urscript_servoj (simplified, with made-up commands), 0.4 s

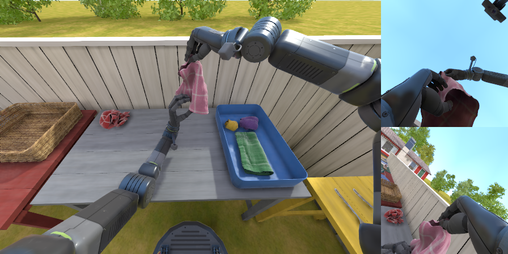R joints 108 38 -85 96 81 -26 22, 572 3 1236, 43 51 -75, 48 57 67, 0, tips 14 43 124, 21 50 125, 4 50 126, -12 47 122, -27 49 110. L joints 42 -7 -12 43 165 -88 -117, 542 1 1070, 17 -81 55, 12 -54 -83, 34, tips 15 -22 124, 21 -71 125, 4 -71 125, -12 -72 122, -28 -74 109. Torso joints 290. Base. Head 0 43. Camera 97 -1 1383, 70 0 -71, 0 -100 0
right: servoj([1.8798, 0.6623, -1.4895, 1.6699, 1.4175, -0.4472, 0.3866])
right: rq_move(255)
right: set_thumb([0.014, 0.043, 0.124])
right: set_index([0.021, 0.050, 0.125])
right: set_middle([0.004, 0.050, 0.126])
right: set_ring([-0.012, 0.047, 0.122])
right: set_little([-0.027, 0.049, 0.110])
left: servoj([0.7338, -0.1277, -0.2146, 0.7524, 2.8779, -1.5434, -2.0379])
left: rq_move(165)
left: set_thumb([0.015, -0.022, 0.124])
left: set_index([0.021, -0.071, 0.125])
left: set_middle([0.004, -0.071, 0.125])
left: set_ring([-0.012, -0.072, 0.122])
left: set_little([-0.028, -0.074, 0.109])
set_torso([0.290])
set_base([0.000, 0.000, 0.0000])
set_head([-0.0004, 0.7496])

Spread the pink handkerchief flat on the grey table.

right: servoj([1.8796, 0.6624, -1.4894, 1.6699, 1.4182, -0.4468, 0.3855])
right: set_thumb([0.020, 0.077, 0.105])
right: set_index([0.019, 0.029, 0.115])
right: set_middle([0.005, 0.039, 0.119])
right: set_little([-0.027, 0.050, 0.110])
left: servoj([0.7395, -0.1325, -0.2145, 0.7339, 2.8759, -1.5538, -2.0441])
left: rq_move(205)
left: set_thumb([0.015, -0.031, 0.124])
left: set_index([0.021, -0.063, 0.125])
left: set_middle([0.004, -0.063, 0.125])
left: set_ring([-0.012, -0.063, 0.122])
left: set_little([-0.028, -0.065, 0.109])
set_base([0.000, 0.000, -0.0001])
